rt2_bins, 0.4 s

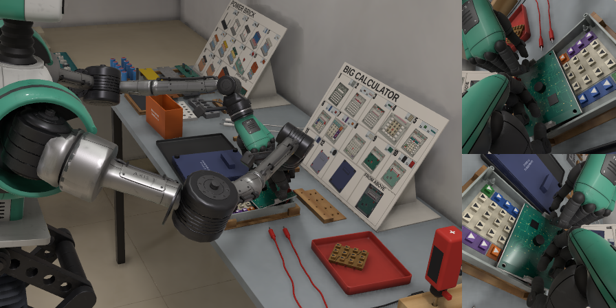R 606 -67 855, 18 -1 -98, 11 99 1, 1, tips 17 35 107, 19 59 108, 6 43 74, -10 40 66, -22 39 60. L 605 57 857, 19 1 -98, -12 99 -1, 1, tips 17 -35 106, 19 -58 107, 6 -44 74, -10 -40 66, -21 -39 60. Base. Camera -77 -1232 1618, 39 81 -44, 91 -41 5

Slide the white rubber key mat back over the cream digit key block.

0 129 127 120 127 127 128 252 128 128 128 128 128 128 128 128 128 128 128 128 128 128 128 130 130 119 129 126 130 250 128 128 128 128 128 128 128 128 128 128 128 128 128 128 128 128 128 128
